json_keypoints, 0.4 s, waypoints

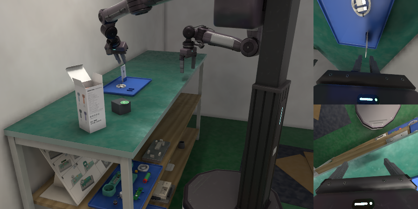R 410 -168 61, 0 0 -100, 0 100 0, 110. L 664 113 121, 13 -51 -85, 94 35 -7, 22. Base. Camera -417 1181 473, 57 -73 -38, -79 -62 0
{"right": {"points": [410.5, -167.5, 180.5, 410.3, -232.6, 60.6, 410.3, -102.6, 60.5]}, "left": {"points": [647.7, 174.3, 222.3, 683.0, 119.8, 119.2, 644.0, 105.3, 122.0]}, "base": [0.0, 0.0, 0.000]}

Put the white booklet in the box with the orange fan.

{"right": {"points": [410.4, -167.4, 180.7, 410.1, -232.6, 60.8, 410.1, -102.6, 60.6]}, "left": {"points": [646.6, 175.7, 222.2, 681.9, 121.2, 119.1, 642.9, 106.7, 121.9]}, "base": [-0.1, -0.3, 0.000]}
